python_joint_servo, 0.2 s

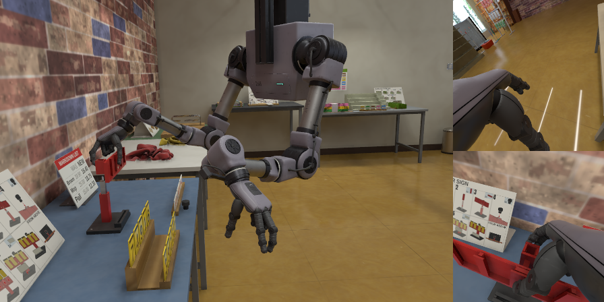R joints 20 7 100 5 -77 40, 607 -293 243, 22 36 -91, 86 -50 0, 71, tips 15 4 124, 24 90 125, 5 90 125, -12 43 56, -28 40 51. L joints 15 2 89 -37 -102 99, 478 397 160, 17 5 -98, 26 -97 0, 96, tips 15 12 123, 26 -105 124, 5 -106 125, -11 -40 66, -27 -38 59. Torso joints 549. Base. Camera 958 1079 551, -52 -83 -21, -84 54 -3
right.servo_j([0.353, 0.117, 1.751, 0.094, -1.340, 0.694])
right.gripper.move(0.071)
right.move_thumb(0.015, 0.004, 0.124)
right.move_index(0.024, 0.090, 0.125)
right.move_middle(0.005, 0.090, 0.125)
right.move_ring(-0.012, 0.043, 0.056)
right.move_little(-0.028, 0.040, 0.051)
left.servo_j([0.264, 0.032, 1.545, -0.652, -1.773, 1.736])
left.gripper.move(0.096)
left.move_thumb(0.015, 0.012, 0.123)
left.move_index(0.026, -0.105, 0.124)
left.move_middle(0.005, -0.106, 0.125)
left.move_ring(-0.011, -0.040, 0.066)
left.move_little(-0.027, -0.038, 0.059)
torso.move(0.549)
base.move(0.000, 0.000, 0.000)

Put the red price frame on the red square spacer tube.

right.servo_j([0.347, 0.118, 1.747, 0.095, -1.330, 0.694])
right.gripper.move(0.056)
right.move_thumb(0.016, 0.025, 0.123)
right.move_index(0.023, 0.079, 0.125)
right.move_middle(0.005, 0.079, 0.124)
right.move_ring(-0.012, 0.042, 0.056)
left.move_little(-0.027, -0.037, 0.060)
